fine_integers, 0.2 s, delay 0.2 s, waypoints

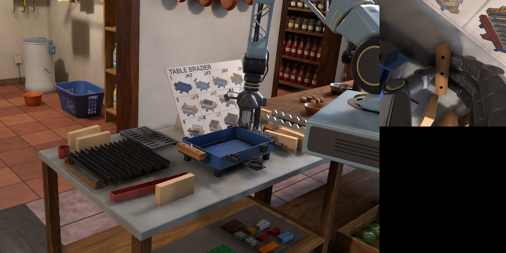R 567 -355 26, -2 10 -99, 26 -96 -10, 24, tips 0 -25 176, 30 22 178, 0 21 178, -30 22 178. Base. Camera -73 1109 599, 49 -80 -33, -84 -54 5
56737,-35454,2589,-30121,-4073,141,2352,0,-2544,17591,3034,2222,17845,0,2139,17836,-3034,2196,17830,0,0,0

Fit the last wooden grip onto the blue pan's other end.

56734,-35441,2549,-30166,-3966,249,607,0,-470,16824,3034,1122,17445,0,1239,17436,-3034,1096,17430,2,0,-8
